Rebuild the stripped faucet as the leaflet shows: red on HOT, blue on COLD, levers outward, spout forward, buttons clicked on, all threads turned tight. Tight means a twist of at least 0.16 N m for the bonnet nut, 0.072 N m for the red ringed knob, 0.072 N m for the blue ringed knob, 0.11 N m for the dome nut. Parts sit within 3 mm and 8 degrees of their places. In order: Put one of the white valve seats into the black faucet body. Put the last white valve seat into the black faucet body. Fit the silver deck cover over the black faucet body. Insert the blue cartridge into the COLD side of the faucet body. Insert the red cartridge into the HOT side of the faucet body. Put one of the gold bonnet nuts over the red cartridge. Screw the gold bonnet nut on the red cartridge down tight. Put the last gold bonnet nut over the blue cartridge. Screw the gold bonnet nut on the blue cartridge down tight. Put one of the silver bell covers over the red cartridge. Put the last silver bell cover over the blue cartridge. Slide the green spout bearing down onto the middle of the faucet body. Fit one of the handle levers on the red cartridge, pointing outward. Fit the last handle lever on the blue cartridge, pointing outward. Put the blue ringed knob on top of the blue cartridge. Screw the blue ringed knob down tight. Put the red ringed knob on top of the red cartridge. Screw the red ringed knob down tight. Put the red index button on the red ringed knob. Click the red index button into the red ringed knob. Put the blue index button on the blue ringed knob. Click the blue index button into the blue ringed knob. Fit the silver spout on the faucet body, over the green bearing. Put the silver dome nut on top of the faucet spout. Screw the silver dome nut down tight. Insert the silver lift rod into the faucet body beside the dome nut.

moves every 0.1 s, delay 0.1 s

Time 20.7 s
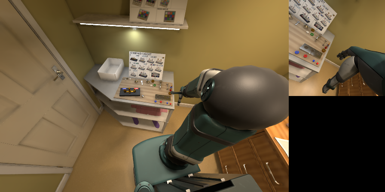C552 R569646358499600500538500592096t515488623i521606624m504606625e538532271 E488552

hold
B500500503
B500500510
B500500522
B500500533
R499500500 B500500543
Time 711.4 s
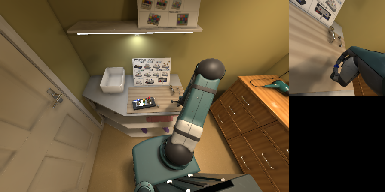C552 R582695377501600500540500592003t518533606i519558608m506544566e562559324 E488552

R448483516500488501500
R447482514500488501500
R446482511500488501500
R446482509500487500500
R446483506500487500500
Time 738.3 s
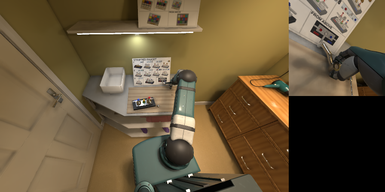C552 R577699437500600500525500597027t515525625i524567626m507567626e557587344 E488552

Rt503525491i497483495m499487494
R500495499t503528490i497482494m499487494
R500488500t503528490i497481494m499486494
R500480500t503529489i497480493m500485494
R500475499m500486494
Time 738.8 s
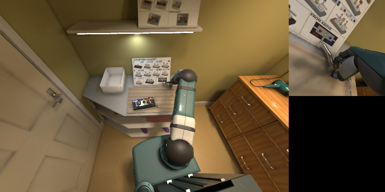C552 R576696437500600500525500597023t515527624i525565626m506565625e556586343 E488552

R501476499i496482493
R501480499
R500485500
R499493500
R499497501
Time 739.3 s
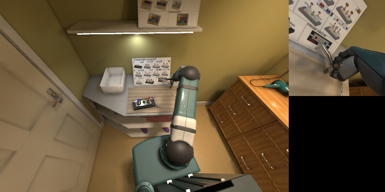C552 R577686436500600500525500597023t515527624i525564626m506565625e556579341 E488552

hold
hold
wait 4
R498499500
hold
hold
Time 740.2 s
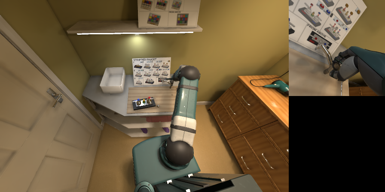C552 R576686437500600500525500597023t515527624i525564626m506565625e556579341 E488552

Rt504530488
R498499500
R493495498500500501500
R485491495500499501500
R472489490500497501500
R461490485500496501500
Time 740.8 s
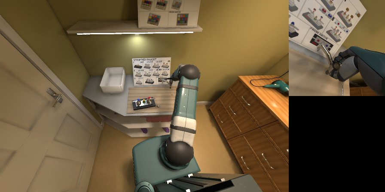C552 R572684435499600500524500597023t515527624i525565626m506565625e554577340 E488552

R455491481500496502500
R453491480500496502500
R453490478500495502500
R454491476500495502500
R455491474500496503500
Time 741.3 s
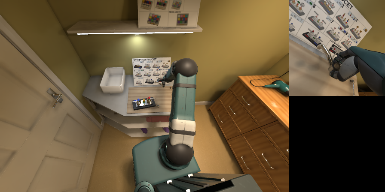C552 R547679424496600501514500599023t515527624i525565626m506565625e543563333 E488552

R456491473499496503500
R457490472499495502500
R458490470499495502500
R459490468499495503500
R460490467499495503500
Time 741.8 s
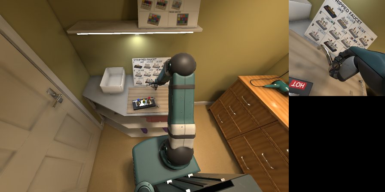C552 R526674408492600499506501600023t515527624i525565626m506565625e534553324 E488552

R462490466500495503500
R463490464499495503500
R465490462499495503500
R467492462499495502500
R471496463499495502500
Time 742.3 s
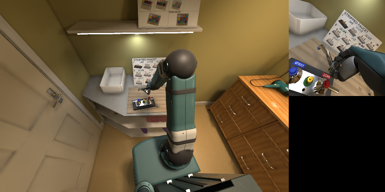C552 R508669389488599498497502600023t515527624i525565626m506565625e528545312 E488552

R475501467499495502500t505530488i496481493
R483508478
R491513490
R496510497
hold
